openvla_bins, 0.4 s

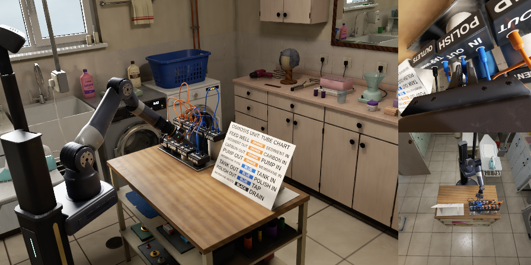R -51 61 2056, 73 52 44, -29 -35 89, 13. Base. Camera 935, -6 -92 -37

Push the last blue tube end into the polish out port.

128 130 129 127 128 128 1 128 128 128
